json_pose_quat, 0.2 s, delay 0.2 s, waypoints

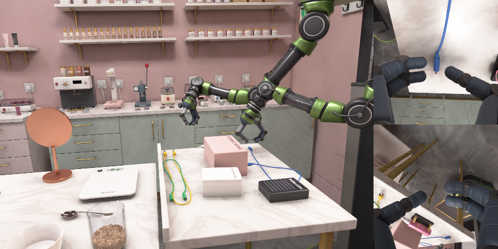R 525 -616 70, 17 26 -95, -89 -37 -26, 24, tips 0 -21 129, 12 20 131, -12 20 131. L 386 -284 40, -5 2 -100, 90 -43 -5, 25, tips 0 21 129, 12 -20 130, -12 -20 130. Base. Camera 1126 575 401, -43 -87 -24, -89 45 -3
{"right": {"position": [0.525, -0.616, 0.070], "rotation": [0.159, -0.827, 0.540, -0.001], "gripper": 0.024, "thumb": [0.000, -0.021, 0.129], "index": [0.012, 0.020, 0.131], "middle": [-0.012, 0.020, 0.131]}, "left": {"position": [0.386, -0.284, 0.040], "rotation": [0.023, -0.846, -0.533, 0.015], "gripper": 0.025, "thumb": [0.000, 0.021, 0.129], "index": [0.012, -0.020, 0.130], "middle": [-0.012, -0.020, 0.130]}, "base": [0.000, 0.000, 0.000]}

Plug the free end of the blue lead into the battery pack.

{"right": {"position": [0.523, -0.621, 0.070], "rotation": [0.157, -0.825, 0.544, -0.002], "index": [0.012, 0.021, 0.131]}, "left": {"position": [0.384, -0.286, 0.040], "rotation": [0.022, -0.850, -0.526, 0.015], "thumb": [0.000, 0.022, 0.130], "index": [0.012, -0.021, 0.130]}}
